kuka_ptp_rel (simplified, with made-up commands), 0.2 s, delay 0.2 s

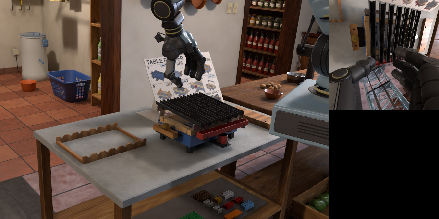R joints -59 32 -56 124 2 43 112, 550 2 281, -6 -43 -90, -28 -86 43, 39, tips 0 -32 176, 30 32 178, 0 31 178, -30 31 178. Torso joints 629. Base. Camera -57 1109 599, 50 -80 -33, -84 -54 5

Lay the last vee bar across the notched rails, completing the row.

PTP_REL {A1 -0.31, A2 -0.29, A3 -0.26, A4 0.01, A5 -0.23, A6 0.27, A7 0.14}
GRIP(60.2)
